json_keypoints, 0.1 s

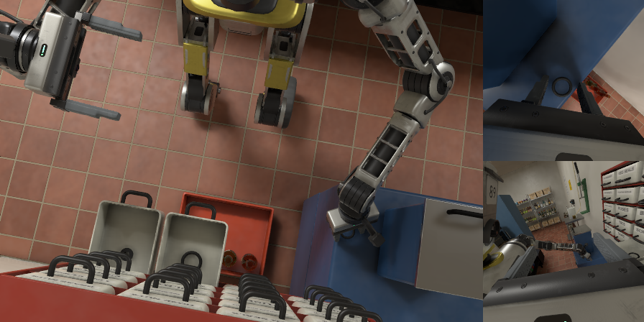R 334 -120 555, 6 100 -7, 99 -7 -7, 110. L 472 359 15, 35 18 -92, 47 -89 0, 56. Camera 530 82 1206, -16 -2 -99, -18 98 1
{"right": {"points": [325.9, -239.9, 563.3, 268.9, -116.0, 559.6, 398.2, -124.9, 550.1]}, "left": {"points": [430.5, 337.3, 125.3, 489.9, 325.7, 15.0, 454.6, 392.9, 15.0]}}

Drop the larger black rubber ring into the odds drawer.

{"right": {"points": [326.0, -239.9, 563.2, 268.9, -115.9, 559.6, 398.3, -124.9, 550.0]}, "left": {"points": [430.5, 337.0, 125.2, 482.8, 338.7, 14.8, 461.4, 379.3, 14.9]}}
